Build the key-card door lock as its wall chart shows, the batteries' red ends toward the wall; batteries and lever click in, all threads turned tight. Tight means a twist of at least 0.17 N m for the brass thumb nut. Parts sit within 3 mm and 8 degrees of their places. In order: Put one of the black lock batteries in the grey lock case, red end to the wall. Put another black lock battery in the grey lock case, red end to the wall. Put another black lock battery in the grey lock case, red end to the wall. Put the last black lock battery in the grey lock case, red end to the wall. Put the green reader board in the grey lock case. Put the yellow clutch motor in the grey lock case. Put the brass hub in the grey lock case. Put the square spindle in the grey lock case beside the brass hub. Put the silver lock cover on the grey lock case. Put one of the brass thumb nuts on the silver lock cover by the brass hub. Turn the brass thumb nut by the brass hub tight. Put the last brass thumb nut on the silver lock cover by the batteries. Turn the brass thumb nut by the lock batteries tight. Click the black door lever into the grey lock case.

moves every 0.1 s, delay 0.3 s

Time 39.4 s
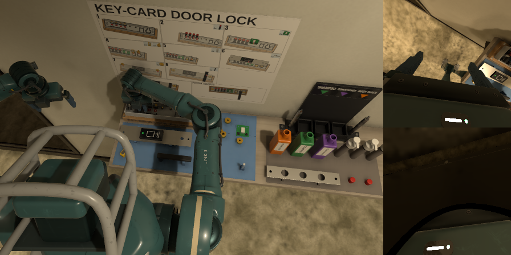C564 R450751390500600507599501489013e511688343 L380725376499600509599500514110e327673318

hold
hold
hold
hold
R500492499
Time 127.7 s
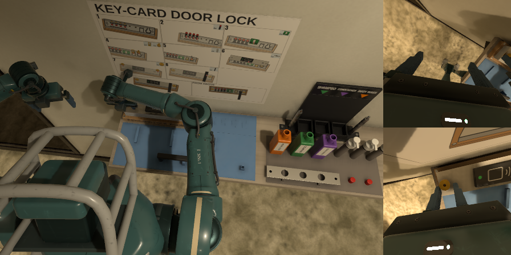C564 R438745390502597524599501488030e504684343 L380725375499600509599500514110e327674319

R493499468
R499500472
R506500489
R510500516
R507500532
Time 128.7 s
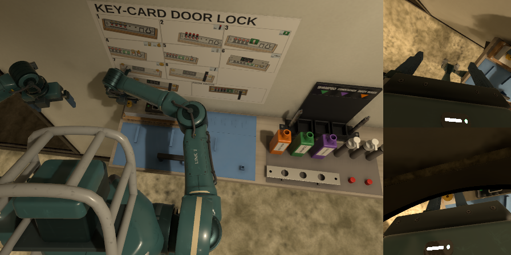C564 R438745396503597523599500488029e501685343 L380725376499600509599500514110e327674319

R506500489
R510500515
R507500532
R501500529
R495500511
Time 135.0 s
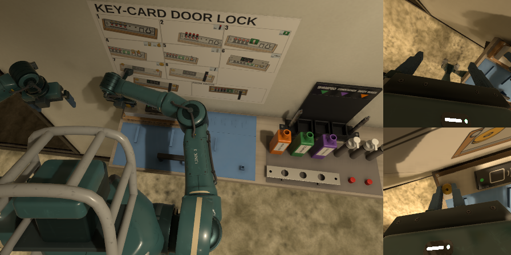C564 R438745391504597523598500482022e501684343 L380725376499600509599500514110e327674319

R501500500501534500500
hold
hold
hold
hold
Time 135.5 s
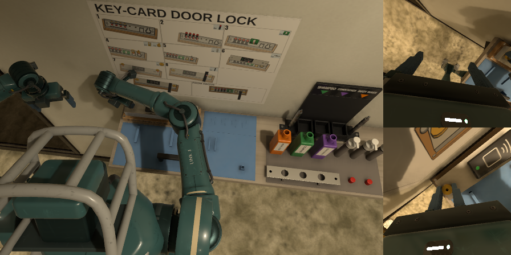C564 R438745391513597521585500447023e496684342 L380725376499600509599500514110e327674319

R500500500500501500510
R500500500500501500506
hold
hold
hold
hold
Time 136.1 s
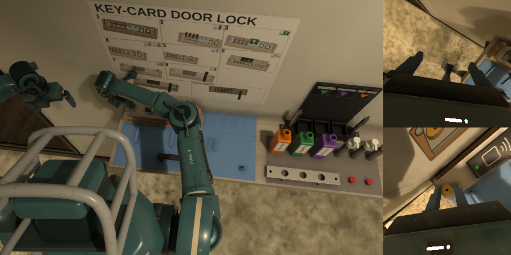C564 R438745391513597520584501446029e495684342 L380725376499600509599500514110e327674319

R500492498 L500500500500499500460
R503485495 L501500500500499500460e501496501
R519481489499499501500 L508501497500497500460
R538483483498498501500 L517503494500494500460
R553486480498497501500e561493499 L532506488500488500460
R557488478497497501500 L545507484500483500460
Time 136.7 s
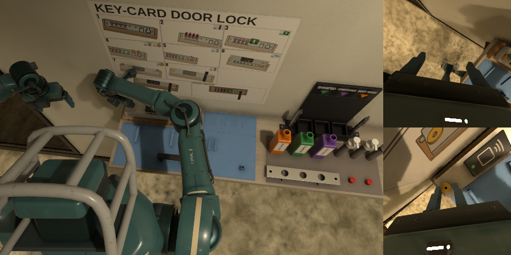C564 R440740389512597520584501446029e500681343 L381725375499600509599500516090e327673319

R557490478497497501500 L553509480500480500460
R558490478497497501500 L556510479500478500467e532489534
R558491478497497501500 L557510479500477500500e537488535
R559491478497497501500 L557510479500477499500e544490535
R559492478497497501500 L556510479500478499500
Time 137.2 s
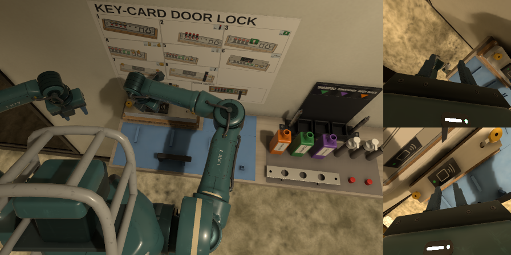C564 R469734379509598518587501451029e532677338 L404729367496600508590500544045e337670332

R558492478497497500500 L556510479500478499500
R558493479497497500500 L556510480500478499500
R559493479497497501500 L557510480500477499500
R558493478497497501500 L556509479500478500500e560499518
R558493478497497500500 L556509479500478500500e561499513
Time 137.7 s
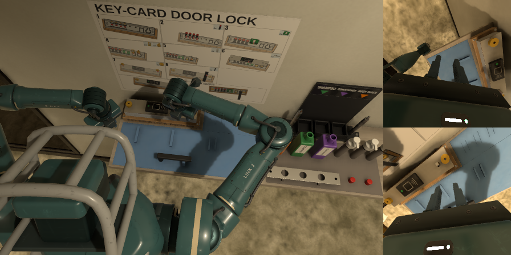C564 R499730368507599514590500456029e560676321 L433734356493600506565500576030e363667349

R558493479497497500500 L557510479500478499500e561502508
R557493480497498501500 L556510480500478499500
R552494481497498501500 L550509481500480499500
R545495483498498500500 L544507484500483499500
R531497489499498500500 L530505489500488499500
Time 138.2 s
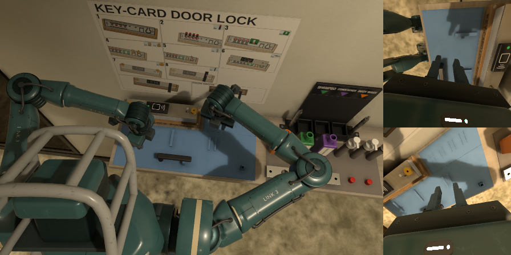C564 R529726357504599510592500461029e577678296 L463739345491600503531500595030e395668355

R519498493 L519504493500492499500
R509499497 L508502497
R503499499499500499500
hold
L500500501500500500500
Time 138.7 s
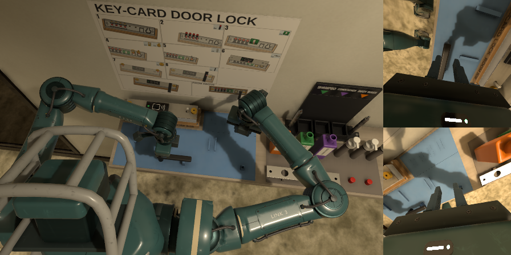C564 R543724351503600509593500463029e581679284 L477742340491600501512500599030e409671353

hold
L500500500
hold
hold
L494501498498500500500
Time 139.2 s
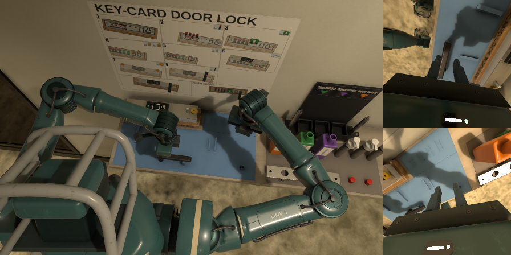C564 R544724351504600508593499463029e581679284 L477742340492600501511500599030e410671353

L489502497496501501500
L491507498496501501500
L497512500
L500516501
L501516501
L500516500
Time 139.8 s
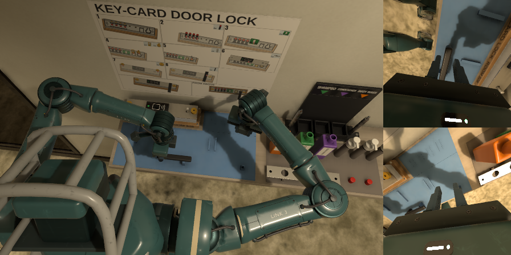C564 R544724351504600508593499463029e581679284 L474744339491600497512504599030e407672354

L500516499
L500513499
L500509500
L500505500
hold
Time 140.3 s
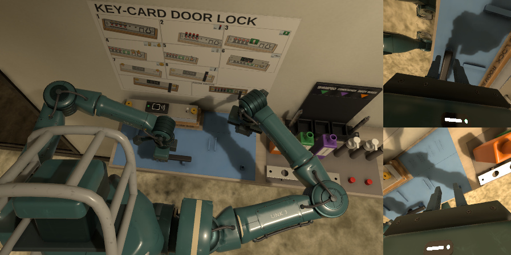C564 R544724351504600508593499463029e581679284 L474752339491599497512505599030e408677355

hold
L500499500500500500480
hold
hold
hold
hold
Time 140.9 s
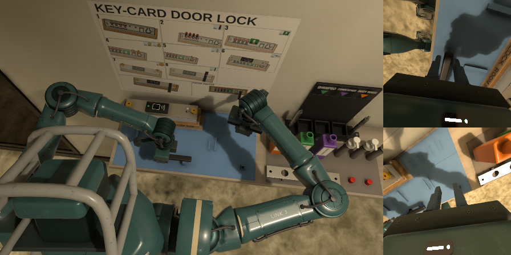C564 R544724351504600508593499463029e581679284 L474754339491599497512505599030e408678355

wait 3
L501492502500502500500
L503484507500507500500
L511475522501523499500
L519471537501539499500
L525470547501549499500
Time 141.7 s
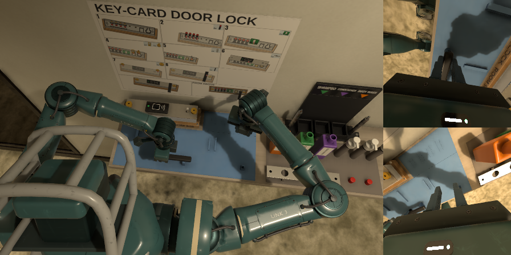C564 R544724351504600508593499463029e581679284 L474753339490599497513505599020e408677355

L526473550501553499500
L526476550502554499500
L525479549502552499500
L523483545501548499500
L521487541501543498500
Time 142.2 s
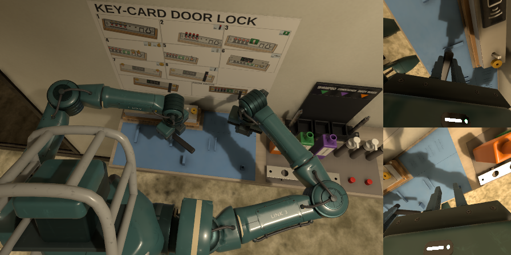C564 R544724351504600508593499463029e581679284 L485738360493600504578503562020e416673352

L516493530501532498500
L510498519501521499500
L505501509501510500500
L502501503500504500500
hold
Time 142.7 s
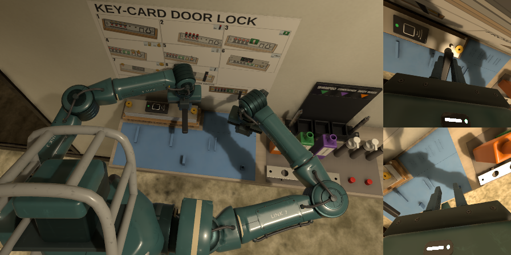C564 R544724351504600508593499463029e581679284 L495731380500600508600500494020e425675349

hold
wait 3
L499504500500499500500
L499509500
L500511499
L500510499
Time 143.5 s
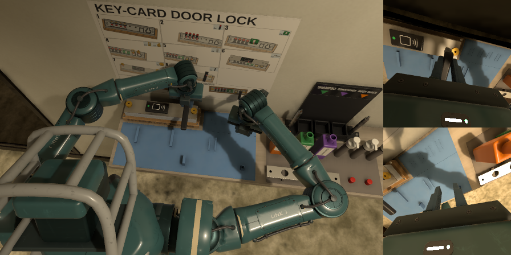C564 R544724351504600508593499463029e581679284 L496732382501600509599500488020e426676348

L500509500
L500509500
L500509500
L500509500
L500507500
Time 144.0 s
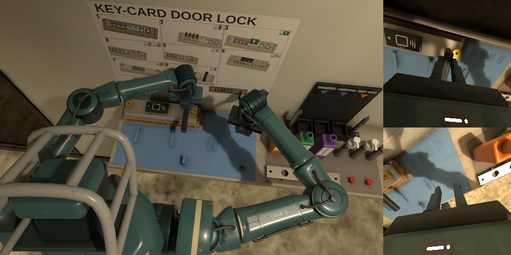C564 R544724351504600508593499463029e581679284 L496737382501600509599500489020e426678349

L500506500
hold
R500501500
hold
hold
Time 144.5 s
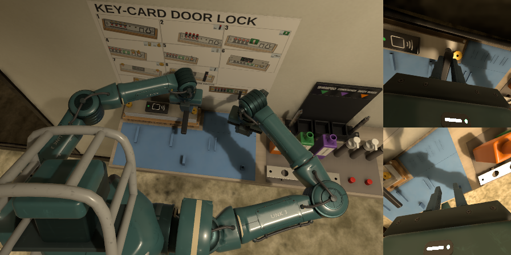C564 R544724351504600508593499463029e581679284 L496740382501600509599500489020e426680349

L500506500
L500509500
L500511500
L500512500499500500500
hold
L500512501
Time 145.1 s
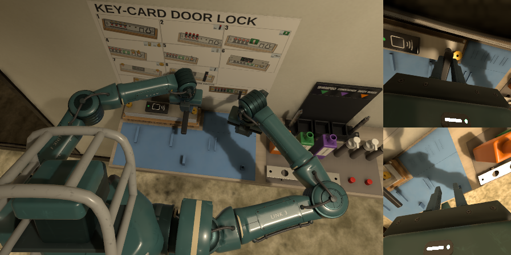C564 R544724351504600508593499463029e581679284 L496740381501600510599500489020e426680349

hold
hold
L500508502
L499504502
L499500502
L499497502
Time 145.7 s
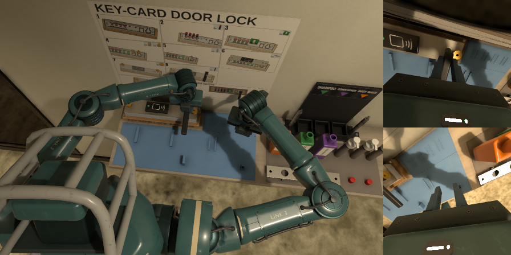C564 R544724351504600508593499463029e581679284 L496740381501600509599500489020e426680349

L500496502
hold
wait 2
L499498502500500500510
L499499502
hold
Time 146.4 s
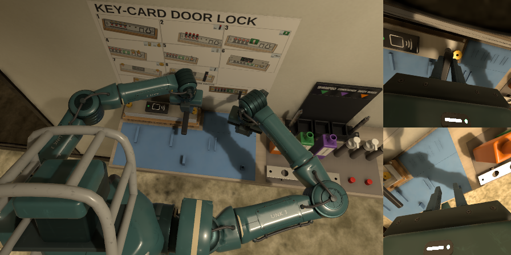C564 R544724351504600508593499463029e581680284 L496740381501600509599500489020e426680349

hold
L501501499
hold
hold
hold
L499492499
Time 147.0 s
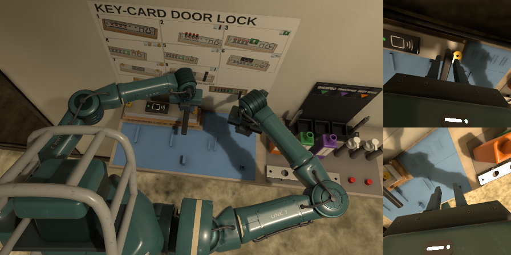C564 R544724351504600508593499463029e581679284 L496740382501600509599500489030e426680349

L497482497500500500530
L488471488
L478465479
L469463472
L465465468e458473507
L467470468e461475503
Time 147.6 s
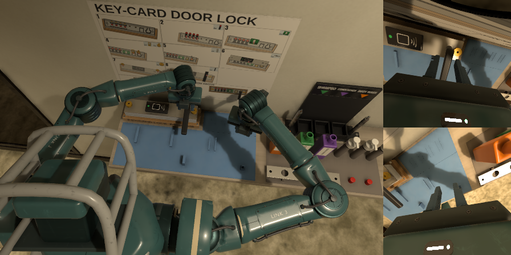C564 R544724351504600508593499463029e581679284 L494734379501600509599500489041e422676350

L470475472
L478482480
L486489488
L494495494
hold
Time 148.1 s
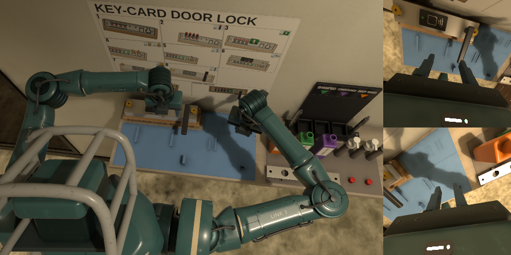C564 R544724351504600508593499463029e581680284 L478717365501600509599500489060e402663353

L500500500500500500500
hold
hold
hold
hold
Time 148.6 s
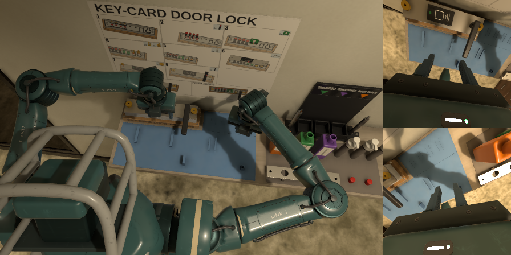C564 R544724351504600508593499463029e581679284 L475714361501600509599500489060e399661353

hold
hold
hold
hold
hold
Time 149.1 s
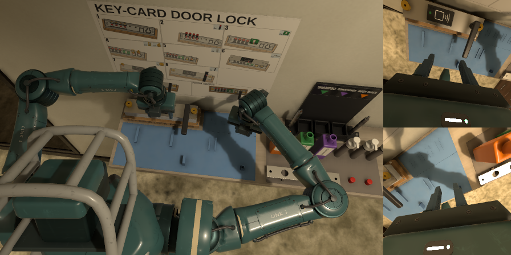C564 R544724351504600508593499463029e581679284 L475714361501600509599500489060e399661353

done
